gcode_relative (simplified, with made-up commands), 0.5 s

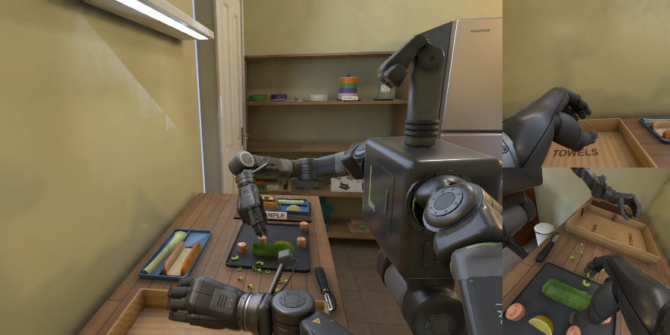R 351 -215 969, -37 3 -93, 9 100 0, 78, tips 15 0 124, 24 93 125, 6 93 125, -10 40 66, -21 39 60. L 487 181 1003, 58 -58 -57, -79 -22 -58, 29, tips 15 -25 125, 21 -69 126, 4 -69 125, -12 -70 121, -27 -72 109. Base. Camera 334 699 1404, 6 -96 -26, -100 -5 -2

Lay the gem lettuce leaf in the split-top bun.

T1 G91 G1 X-5.1 Y1.2 Z-8.8 A0.0 B0.0 C0.0 S70.7
T1 M100 (thumb) -0.1 4.6 0.1
T1 M100 (index) 0.0 -4.7 0.0
T1 M100 (middle) 0.1 -3.8 0.0
T2 G91 G1 X0.0 Y0.0 Z0.0 A0.0 B0.0 C0.0 S29.4
